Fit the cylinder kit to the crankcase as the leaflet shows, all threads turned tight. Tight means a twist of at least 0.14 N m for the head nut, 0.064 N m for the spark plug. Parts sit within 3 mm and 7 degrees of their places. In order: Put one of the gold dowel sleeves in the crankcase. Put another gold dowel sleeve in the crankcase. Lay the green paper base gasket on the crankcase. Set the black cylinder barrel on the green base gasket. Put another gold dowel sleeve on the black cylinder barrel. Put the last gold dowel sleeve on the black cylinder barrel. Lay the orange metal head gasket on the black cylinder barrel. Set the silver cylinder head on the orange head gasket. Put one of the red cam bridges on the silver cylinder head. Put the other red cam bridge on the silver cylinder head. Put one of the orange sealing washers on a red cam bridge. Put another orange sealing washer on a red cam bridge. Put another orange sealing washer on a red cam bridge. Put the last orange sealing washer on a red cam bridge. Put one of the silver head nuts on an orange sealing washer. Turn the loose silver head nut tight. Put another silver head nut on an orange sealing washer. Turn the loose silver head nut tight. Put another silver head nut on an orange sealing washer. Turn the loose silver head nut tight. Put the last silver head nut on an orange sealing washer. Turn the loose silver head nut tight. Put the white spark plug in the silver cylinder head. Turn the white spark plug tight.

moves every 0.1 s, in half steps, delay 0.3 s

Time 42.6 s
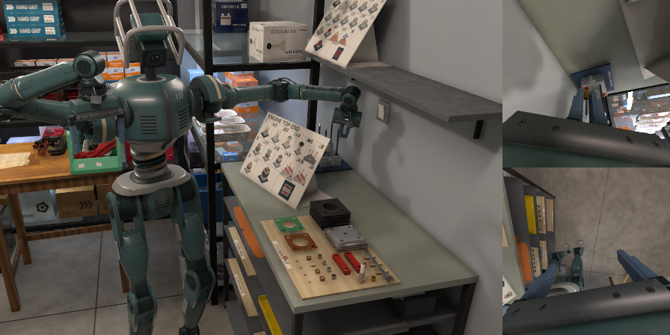C523 R402611533500600500418500443110e334584545 L602658708503589546402493520011e531613713

L502498584505482492500
L500498558504488496500
L500500528
hold
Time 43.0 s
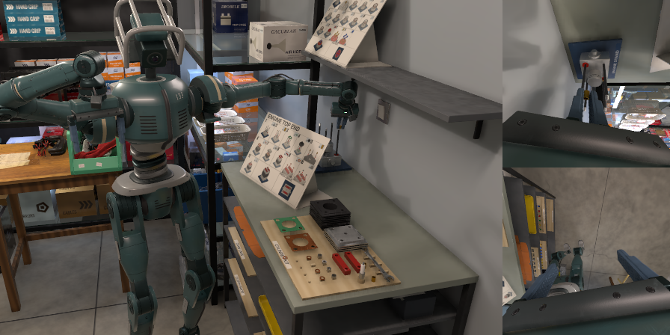C523 R402611533500600500418500443110e334584545 L602657733499586550400499500011e529611717

hold
hold
hold
hold
hold
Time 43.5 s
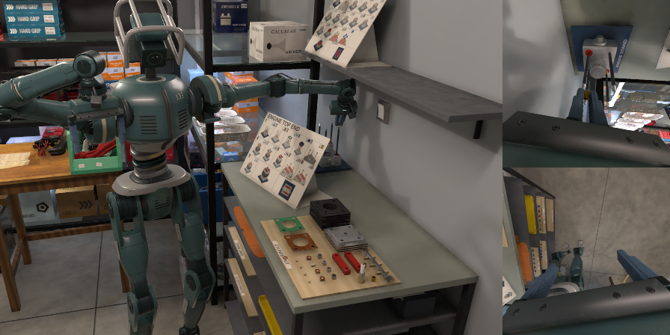C523 R402611533500600500418500443110e334584545 L602657739498586552400500497011e529611717

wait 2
L502502502
L504504506
L505504508500500498500
L505504510
L503504510
L503506508
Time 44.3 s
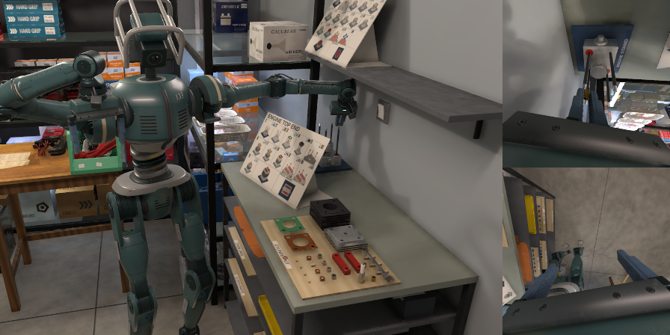C523 R402611533500600500418500443110e334584545 L603658740499586552400500497011e529611717

L504508506
L502508504
L500508500
L500508500
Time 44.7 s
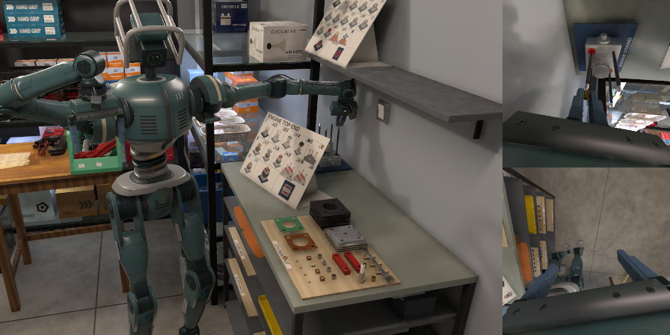C523 R402611533500600500418500443110e334584545 L604659741499586552400501497011e529612716

L500506500
L500506500
L500506500
L500508500
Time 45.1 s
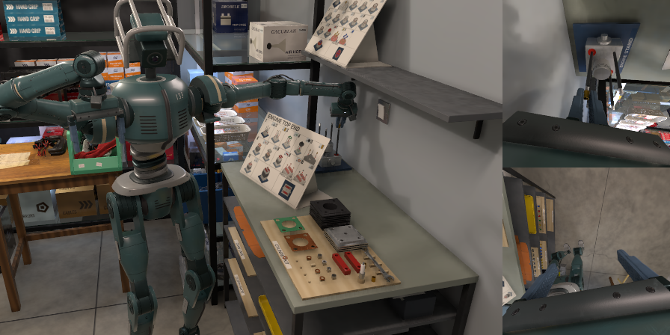C523 R402611533500600500418500443110e334584545 L604661742499586552400501497011e530612716

L500510500
L500510498
L500510500
L500510500
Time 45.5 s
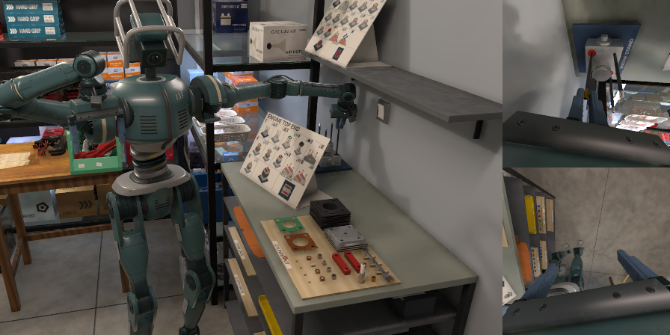C523 R402611533500600500418500443110e334584545 L604662742499586552400501497011e530612716

L500510500
L500502500
hold
hold
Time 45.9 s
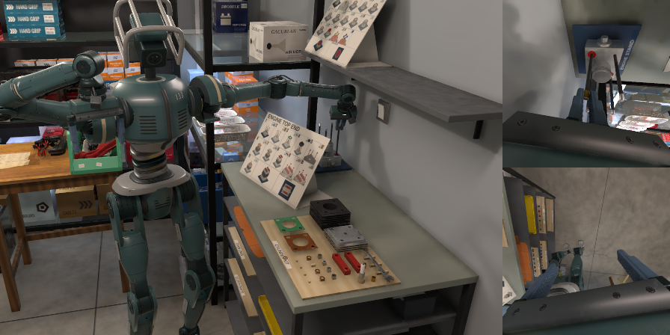C523 R402611533500600501418500443110e334584545 L604663742499585552400501497011e530612716

hold
L500498500
hold
hold
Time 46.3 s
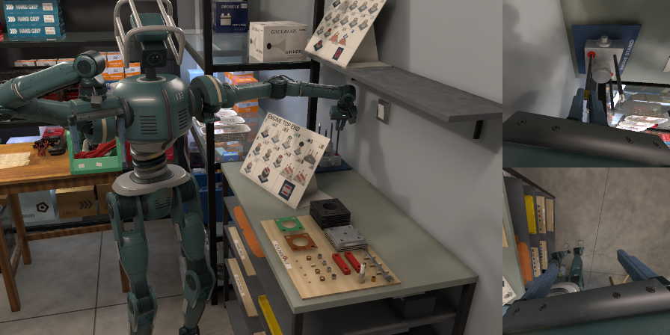C523 R402611533500600501418500443110e334584545 L604664742499586552400501497011e530612716

L500502500
L502502500
L502502500
L500502502
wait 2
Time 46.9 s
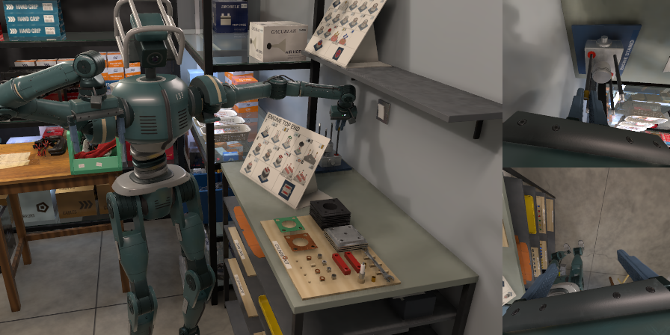C523 R402611533500600500418500443110e334584545 L604664742499586552400501497011e530612715

L498502500
hold
hold
L500500498
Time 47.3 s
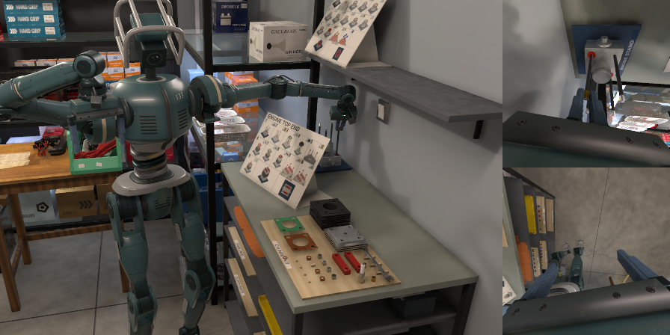C523 R402611533500600500418500443110e334584545 L604664742499586551400501497011e530612716

hold
hold
L502502500
hold
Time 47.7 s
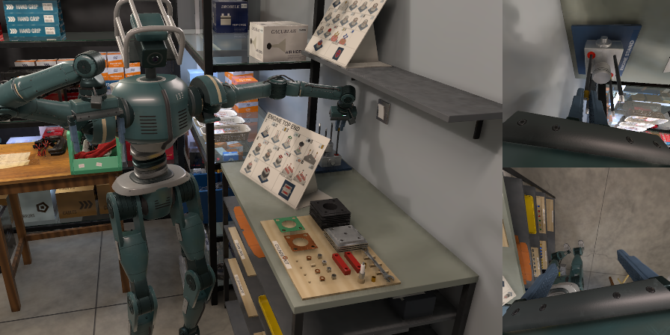C523 R402611533500600500418500443110e334584545 L603664742499586552400501497011e530612716

hold
hold
L500502500
hold
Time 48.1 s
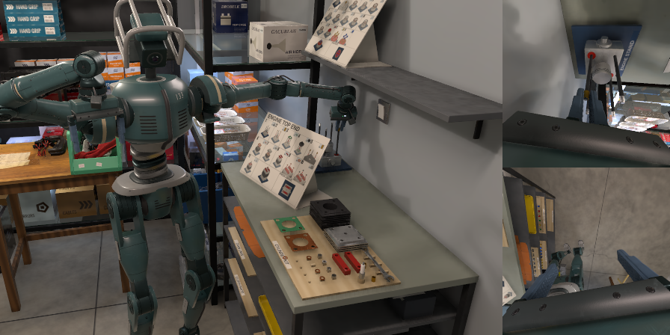C523 R402611533500600500418500443110e334584545 L604664742499586552400501497011e530612716

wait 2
L500520500
L500538500
L500548500
L500550500
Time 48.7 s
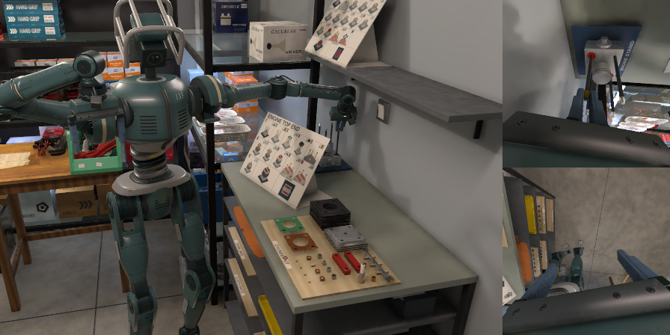C523 R402611533500600500418500443110e334584545 L604665742499586551400501497011e530612715

L500552502
L502550502
L502550500
L502550500
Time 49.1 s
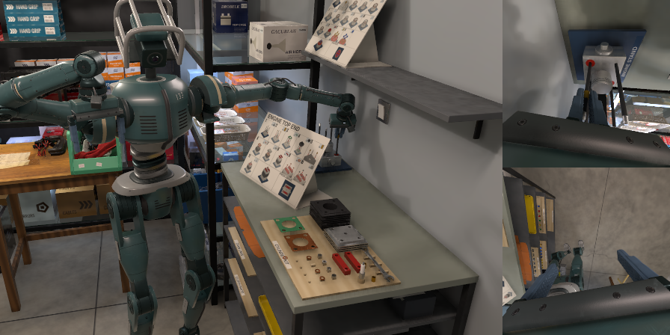C523 R402611533500600500418500443110e334584545 L604676742499586552400500497011e531615713

L502544500
L502532500502500498500
L502524500
L502520500500500500500
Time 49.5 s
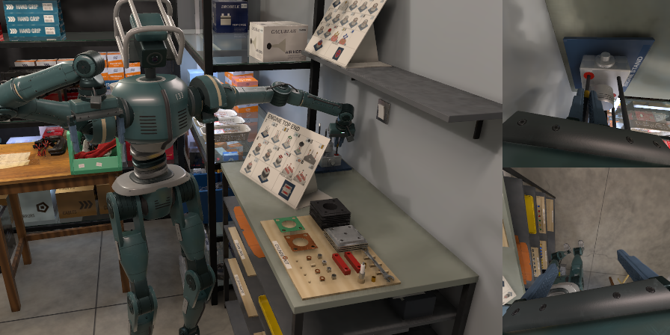C523 R402611533500600500418500443110e334584545 L604687742498586551400500497011e533619710

L502518500
L502516500
L502510500
hold
